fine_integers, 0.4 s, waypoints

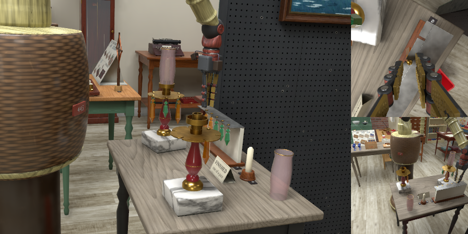R 405 634 178, 0 0 -100, 44 90 0, 22. Base. Camera 683 -865 524, -25 93 -26, 96 27 6
40504,63411,17825,7146,30550,9,2165,0,0,0

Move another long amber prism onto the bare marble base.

40569,63389,16259,7153,30540,56,2166,24,-8,-1
